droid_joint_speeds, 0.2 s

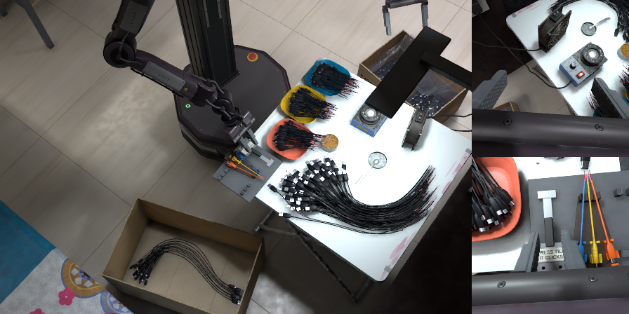R joints -6 43 -46 90 0 -30 -131, 404 -226 54, 52 10 -85, 19 -98 1, 27. L joints -7 44 11 96 -58 -16 -140, 522 357 282, 60 -34 -72, -49 -87 0, 110. Torso joints 746. Base. Camera 1133 -769 1794, -38 24 -89, 65 75 -7

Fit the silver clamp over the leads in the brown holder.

[0.01, -0.01, -0.01, 0.01, 0.00, -0.02, 0.00, 0.69, 0.00, 0.00, 0.00, 0.00, 0.00, 0.00, 0.00, 0.00, 0.000, 0.000, 0.000, 0.00]
